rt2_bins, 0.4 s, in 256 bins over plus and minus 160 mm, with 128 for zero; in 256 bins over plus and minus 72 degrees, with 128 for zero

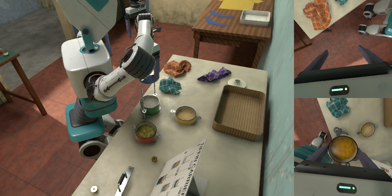R 311 -156 267, 0 0 -100, 31 -95 0, 112. L 420 300 278, 0 0 -100, -94 -34 0, 128. Base. Camera 20 -964 855, 24 71 -66, 93 -37 -6

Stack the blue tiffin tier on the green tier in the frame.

0 126 129 118 128 128 128 60 128 128 128 128 128 128 1 128 128 128
